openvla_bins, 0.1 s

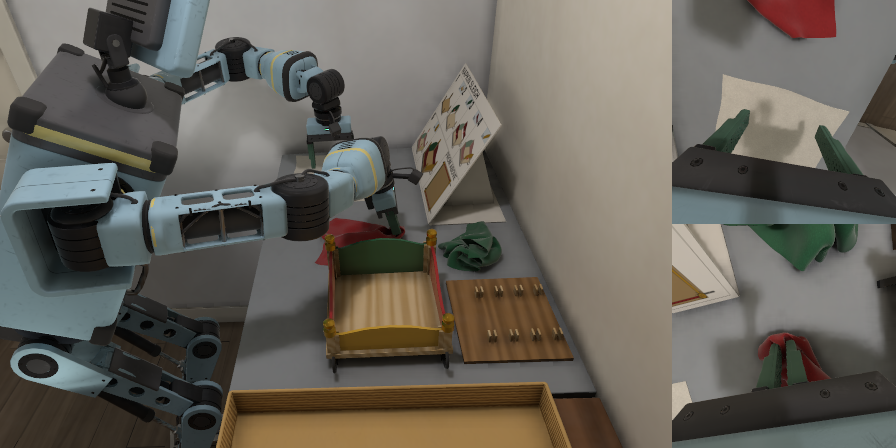R 143 8 1235, 33 78 54, -2 57 -82, 9. L -10 -164 1365, 7 81 58, -100 5 6, 90. Base. Camera 1527, -7 -81 -58

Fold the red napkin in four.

128 128 128 128 128 128 64 128 128 128 128 128 128 208 128 128 128
